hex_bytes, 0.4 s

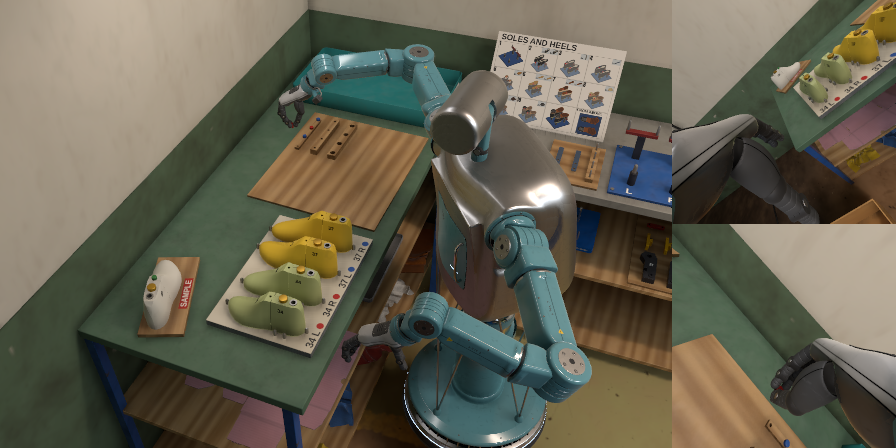R -172 1273 1869, -1 100 0, -97 -1 25, 3, tips 15 38 124, 24 53 125, 6 60 125. L 51 1249 935, 0 100 0, 96 0 -28, 96, tips 15 12 123, 21 -106 124, 4 -106 125. Base. Camera 2246, -2 67 74, 100 3 0

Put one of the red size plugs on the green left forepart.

CBE7117FF8047FF609FFF800800800800800800800800800800800800800800800000800800800800800800800800800800800800
